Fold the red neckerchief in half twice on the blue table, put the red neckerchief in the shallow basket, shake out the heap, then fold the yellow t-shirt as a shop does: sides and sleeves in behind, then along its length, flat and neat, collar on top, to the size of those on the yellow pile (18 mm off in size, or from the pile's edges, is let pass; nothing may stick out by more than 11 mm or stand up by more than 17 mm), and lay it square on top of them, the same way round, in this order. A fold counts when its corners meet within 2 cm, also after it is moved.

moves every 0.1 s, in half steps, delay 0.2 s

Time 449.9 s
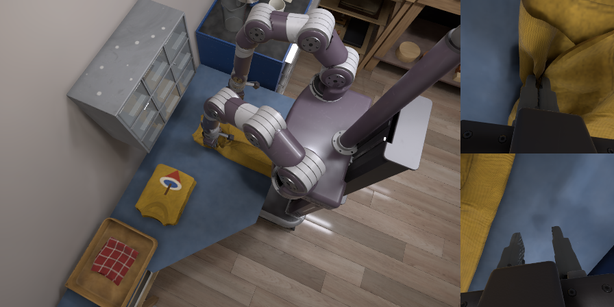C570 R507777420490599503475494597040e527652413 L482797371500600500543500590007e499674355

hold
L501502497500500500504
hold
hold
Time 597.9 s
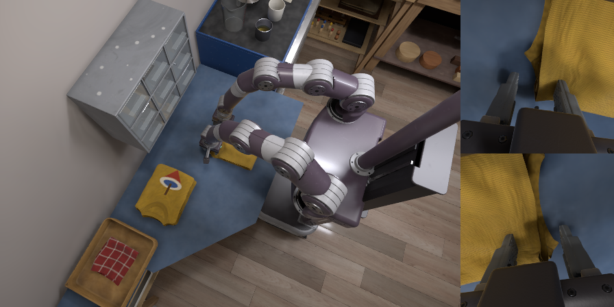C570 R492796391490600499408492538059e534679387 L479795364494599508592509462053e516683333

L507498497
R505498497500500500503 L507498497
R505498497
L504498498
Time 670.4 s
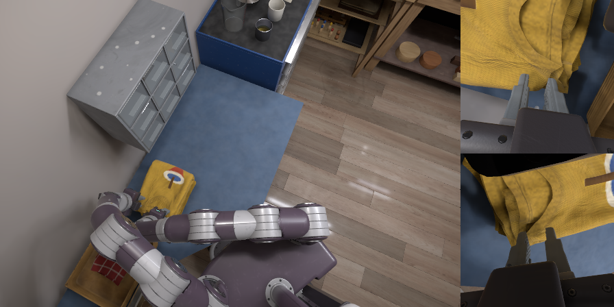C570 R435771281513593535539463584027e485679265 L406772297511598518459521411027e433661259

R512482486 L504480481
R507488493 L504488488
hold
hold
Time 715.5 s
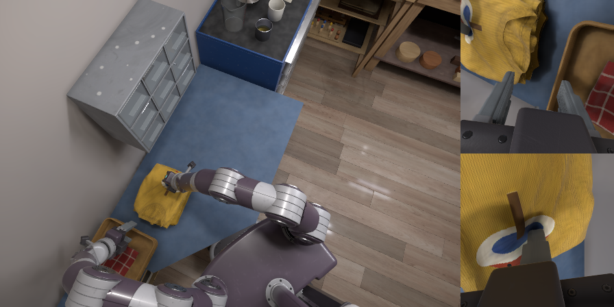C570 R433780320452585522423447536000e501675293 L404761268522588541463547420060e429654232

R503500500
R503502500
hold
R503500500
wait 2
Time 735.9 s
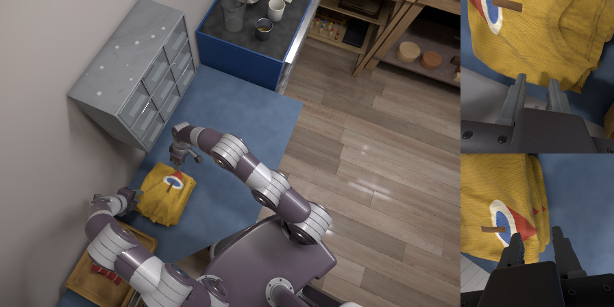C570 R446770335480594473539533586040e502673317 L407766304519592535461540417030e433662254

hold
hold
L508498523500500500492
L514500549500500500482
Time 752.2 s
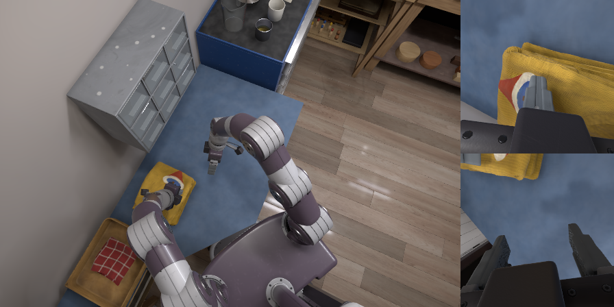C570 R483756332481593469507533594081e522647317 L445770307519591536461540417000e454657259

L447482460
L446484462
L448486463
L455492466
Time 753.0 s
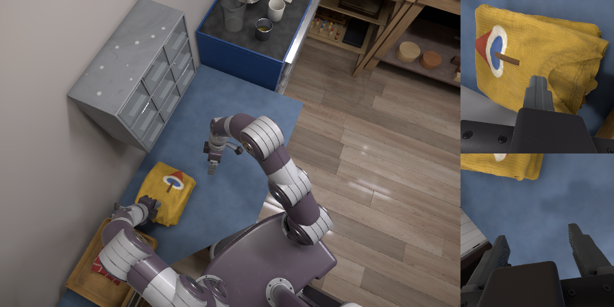C570 R482756331481593469507532594081e522647317 L426765294519591536461541417000e443654250

hold
hold
L493498478495500504500
L484500457488500506500
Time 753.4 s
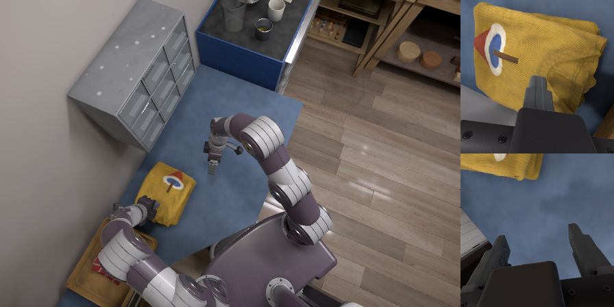C570 R482756332481593469507532594081e522647317 L426765294519592535461540417000e443654250

L479502446485500507500
L477504442485500507500
L479506443485500507500
L481506447485500507500
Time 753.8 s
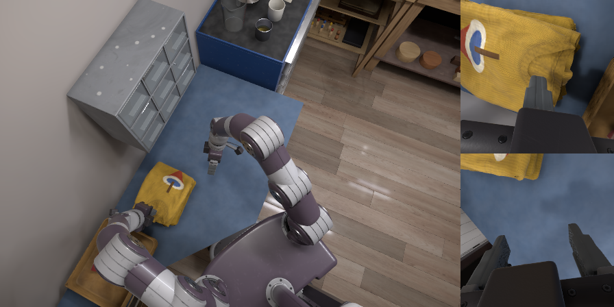C570 R482756331481593469507532594081e522647317 L422766284515595527460531414000e442651247

L485508455487500505500
L489510468491500506500
L495518479495500504500
L501526488
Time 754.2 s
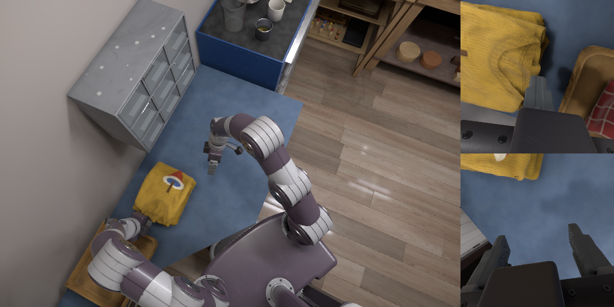C570 R482756331481593469507532594081e522647317 L418768274511598518458521412000e440651245

L500532493
L501534496
L501530498
L503526500
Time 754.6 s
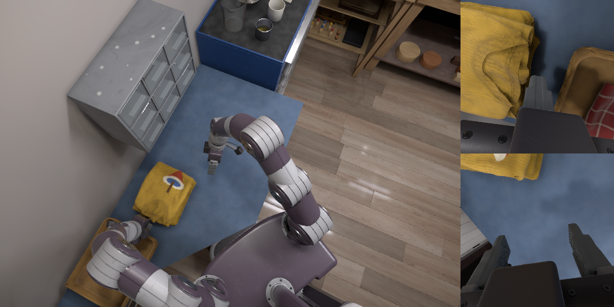C570 R482756331481593469507532594081e522647317 L418775273511598517458520411000e437656246

L503522500
L503520500
L502514501
L503510502
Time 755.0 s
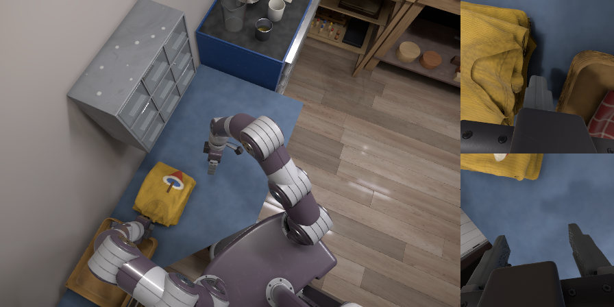C570 R482756331481593469507532594081e522647317 L418780273511598517458520411000e435660247

hold
hold
L501498498
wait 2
L503498502
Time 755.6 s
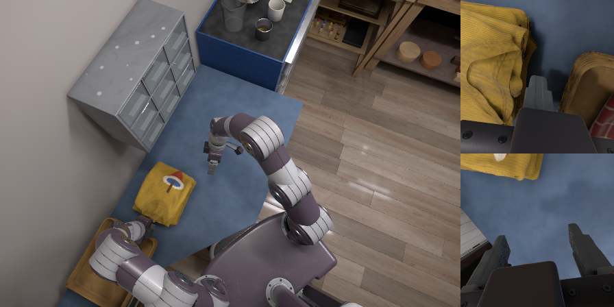C570 R482756331481593469507532594081e522647317 L418782273510598517458520411000e435662248

L505498506
L505498506
L505498506
L506498509
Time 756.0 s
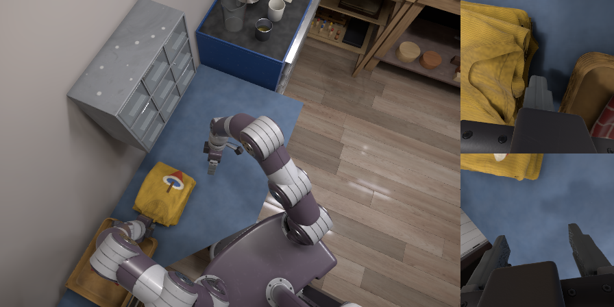C570 R482756331481593469507532594081e522647317 L418782275510598517458520411000e435662249

L506498509
L504498508
L504498508
L505498506
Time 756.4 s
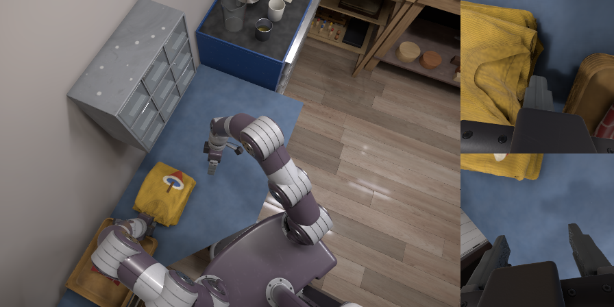C570 R482756331481593469507532594081e522647317 L419782277510598517458520411000e436662250

L505498503
L503498502
L503498502
hold
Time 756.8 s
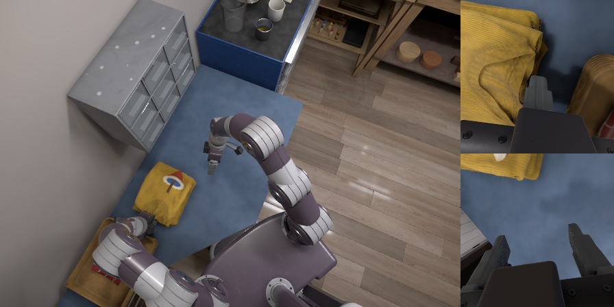C570 R482756331481593469507532594081e522647317 L420782278510598517458520411000e436662251

hold
hold
L499498494
L497496490
L496496488
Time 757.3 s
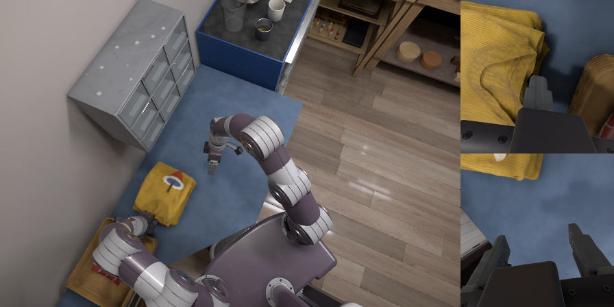C570 R482756331481593469507532594081e522647317 L420782278510598517458520411000e436662251

L496498485
L496496485
L495494487
L492490490501500498500
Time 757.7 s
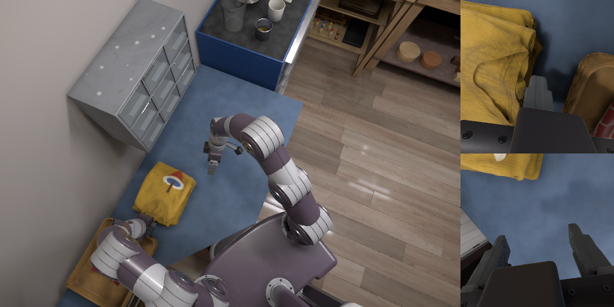C570 R482756331481593469507532594081e522647317 L418781275511598518458520411000e435661249

L489482492504500498500
L481472496506500499500
L477464498507500497500
L474458499508500496500
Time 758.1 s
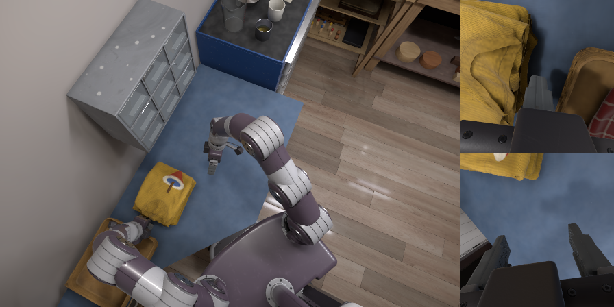C570 R482756331481593469507532594081e522647317 L414777273512597521459524412000e434659246

L476458500508500496500
L479464502507500497500
L483470503507500497500
L492482501
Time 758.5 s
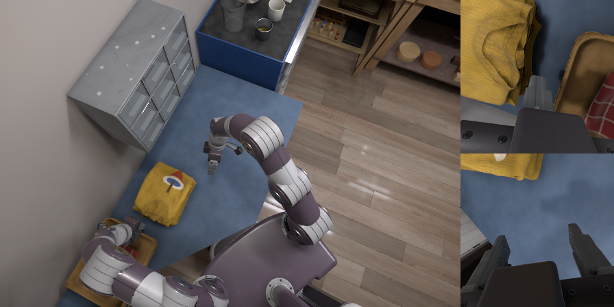C570 R482756331481593469507532594081e522647317 L409769274514596526459530414000e433655242

hold
hold
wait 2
L503500517
L502502536
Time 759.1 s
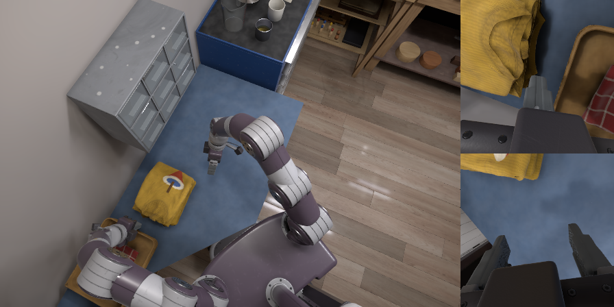C570 R482756331481593469507532594081e522647317 L408768274515595527460531414000e433655241

L502504546
L504506547
L504506539
L505510531
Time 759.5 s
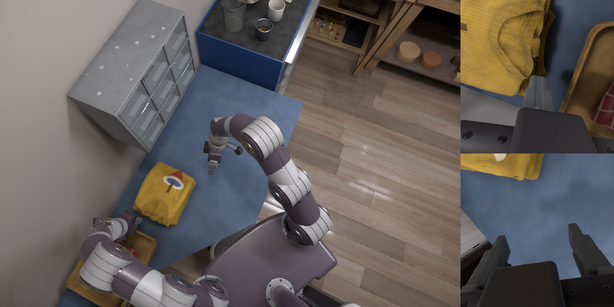C570 R482756331481593469507532594081e522647317 L408769282515595527460531414000e433657246

L504518522
L504524515
L503524507
L503520500
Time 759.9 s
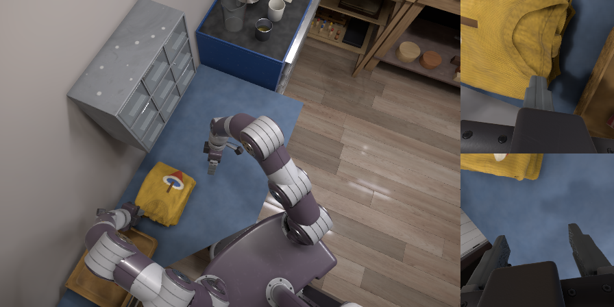C570 R482756331481593469507532594081e522647317 L409772288515595527460531414000e433661250

L504518498
L503516500
L500514500
L501514498
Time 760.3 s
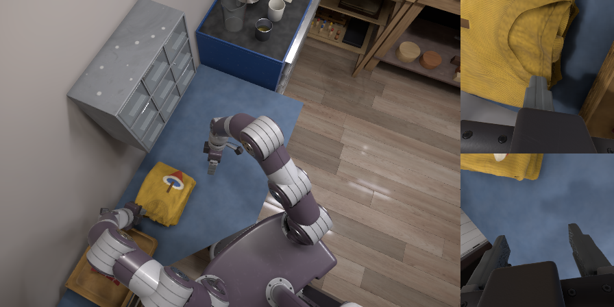C570 R482756331481593469507532594081e522647317 L409777289515595527460531414000e431664251

L503512500
L503508500
L501504498
L501502498
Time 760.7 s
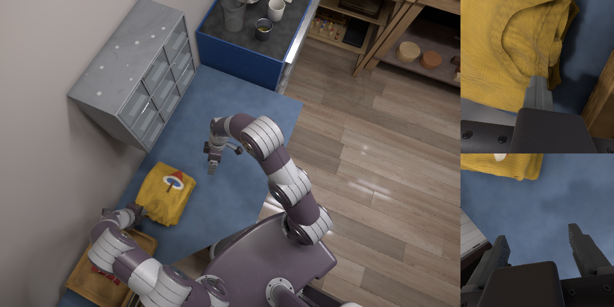C570 R482756331481593469507532594081e522647317 L409780289515595527460531414000e431667252

hold
hold
hold
hold
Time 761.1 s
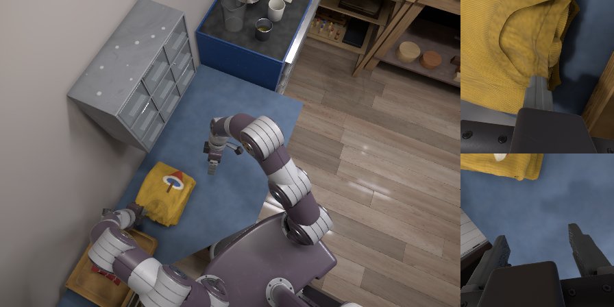C570 R482756331481593469507532594081e522647317 L409781289515595527460531414000e430667252

L501486498
L501472498
L501462498
L502460497
L501474498
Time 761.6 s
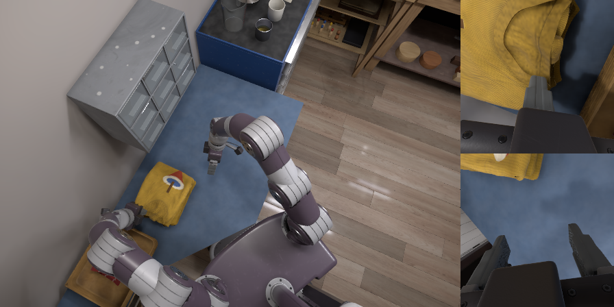C570 R482756331481593469507532594081e522647317 L409775288515595527460531414000e432663251

L503492500
hold
hold
L496486488503500500511
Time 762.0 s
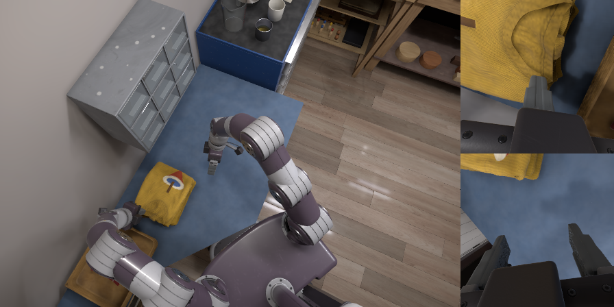C570 R482756331481593469507532594081e522647317 L409773288515595527460531414000e433661250

L491476474504500498528
L486468464507500497500
L485464458508500496518
L484462457508500496500
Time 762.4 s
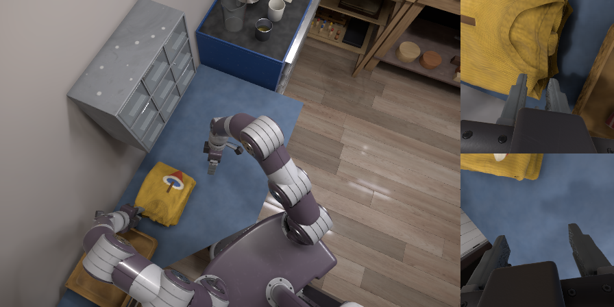C570 R482756331481593469507532594081e522647317 L406768283516594531460535415042e432658246

L482460456508500496515
L484462457507500497500
L486466461507500497509
L487472469505500496500
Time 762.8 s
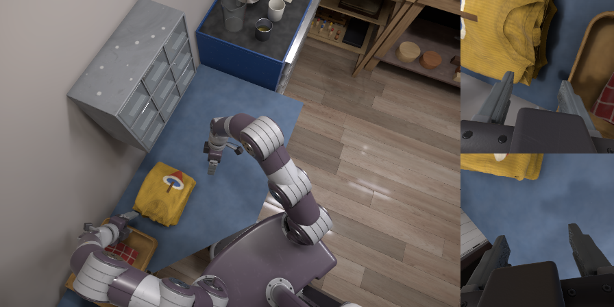C570 R482756331481593469507532594081e522647317 L402760273519591536461541417070e431653237

L490478476504500498500
L496486488
L501494496
hold
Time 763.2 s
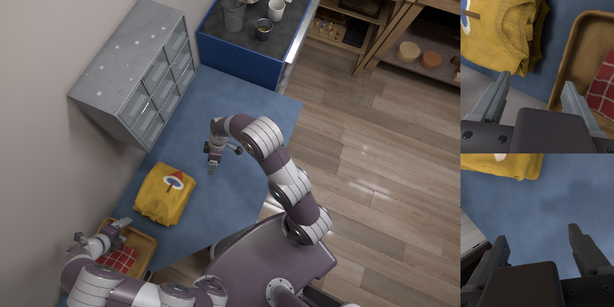C570 R482756331481593469507532594081e522647317 L400756269520590539462544418070e431651232

hold
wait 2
L510484497500500500503
L515470493500500500505
L519460491
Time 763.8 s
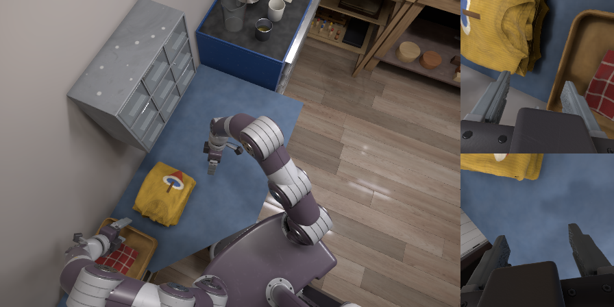C570 R482756331481593469507532594081e522647317 L401754269520590539462543418075e432650232

Re500502503 L520454492500502500503e531474490
L521452491
L521454491
L517462493
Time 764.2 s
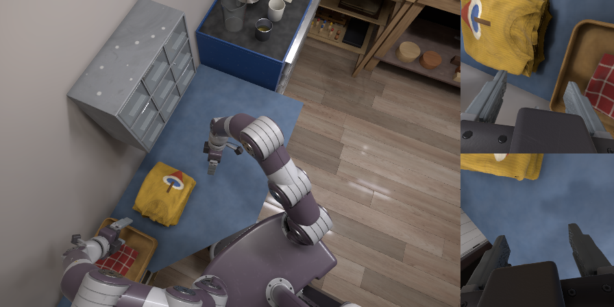C570 R482756331481593469507532594081e522647317 L405745267520590538461543419078e438644230

L513472495
L508484496
L504494498501500498503
L503498500
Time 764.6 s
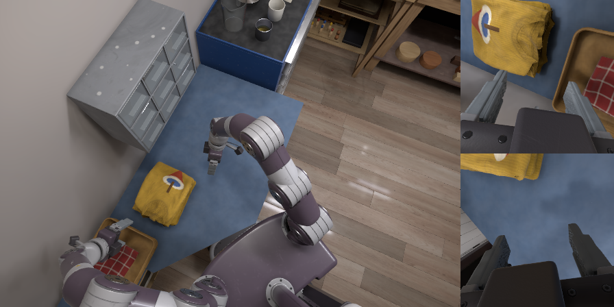C570 R482756331481593469507532594081e522647317 L407740266520590538461543419078e443640228

hold
hold
hold
hold
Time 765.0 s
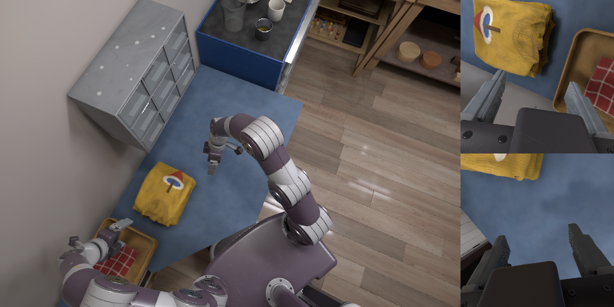C570 R482756331481593469507532594081e522647317 L407740266521590539462544419081e442640228

hold
hold
hold
hold
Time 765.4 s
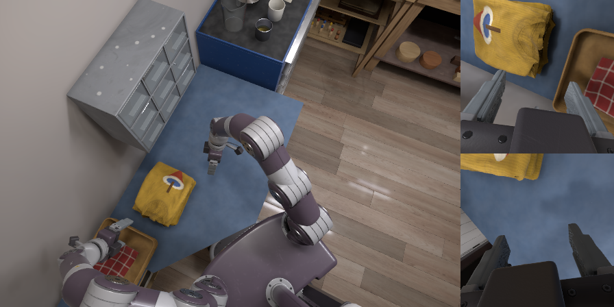C570 R482756331481593469507532594081e522647317 L407740266521590539462544419081e442640228

hold
hold
hold
hold
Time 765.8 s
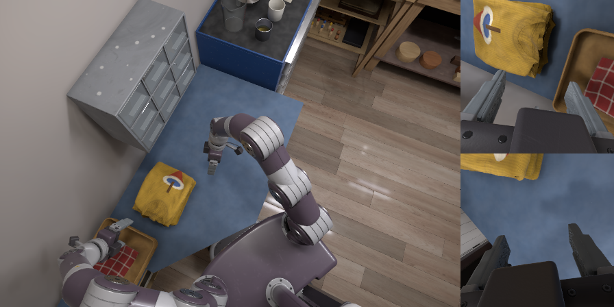C570 R482756331481593469507532594081e522647317 L407740266521590539462544419081e442640228

done
